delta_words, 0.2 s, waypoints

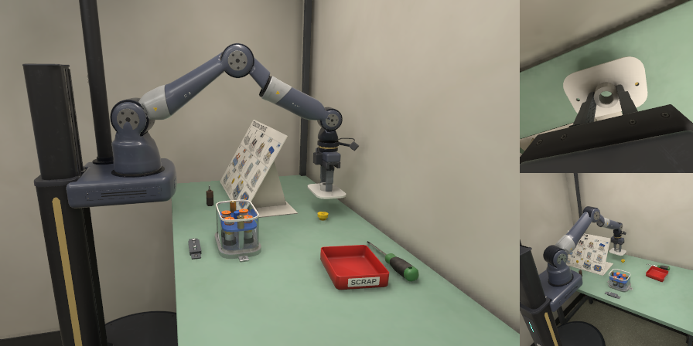R 222 367 1172, 0 100 0, 18 0 -98, 39. Base. Camera 1276, 0 27 96, 100 0 0

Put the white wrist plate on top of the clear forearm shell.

R left 2 up 10 near 51 tipaway 0 close 39 B500500500
